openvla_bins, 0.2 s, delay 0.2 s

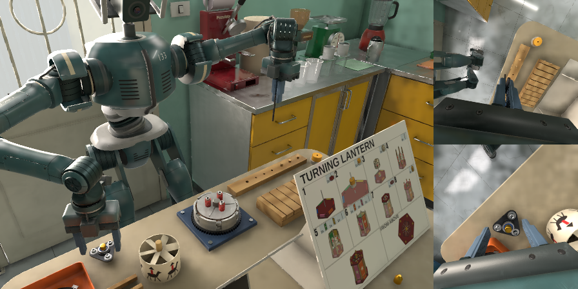R -274 241 766, -1 86 51, 99 -6 12, 68. L 190 -147 1028, -1 86 51, 69 37 -62, 5. Base. Camera 1456, 1 -86 -51

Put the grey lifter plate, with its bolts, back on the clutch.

128 129 128 128 128 128 158 128 128 128 128 128 128 0 128 128 128
